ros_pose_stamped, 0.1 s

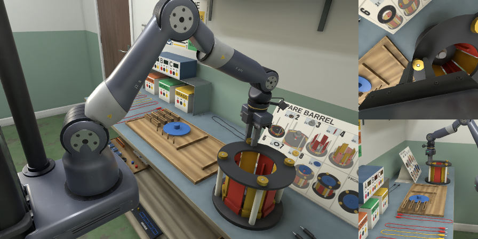R 563 -182 189, 0 0 -100, -32 -95 0, 27. Base. Camera -73 -557 605, 56 70 -45, 79 -61 4
pose: {position: {x: 0.5627, y: -0.1820, z: 0.1891}, orientation: {x: 0.987, y: -0.162, z: 0.001, w: 0.001}}
gripper: {position: 0.0270}
base: {forward: 0.0000, left: 0.0000, turn_left: 0.000}

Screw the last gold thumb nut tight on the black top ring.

pose: {position: {x: 0.5618, y: -0.1821, z: 0.1893}, orientation: {x: 0.920, y: -0.392, z: 0.000, w: -0.003}}
gripper: {position: 0.0000}
base: {forward: -0.0001, left: -0.0001, turn_left: 0.000}
